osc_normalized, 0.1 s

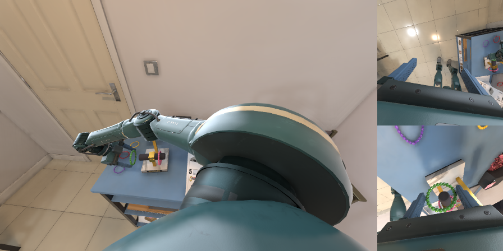R 521 -257 113, -34 -48 -81, 51 -81 27, 77. L 527 218 500, 0 0 -100, 0 -100 0, 110. Base. Head -59 40. Camera 73 -73 644, 39 -66 -64, -86 -51 0

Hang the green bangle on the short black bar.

[-0.009, -0.010, -0.020, 0.000, 0.000, 0.000, -0.23, 0.000, 0.000, 0.000, 0.000, 0.000, 0.000, -1.00, 0.000, 0.000, 0.000, 0.000, 0.000]
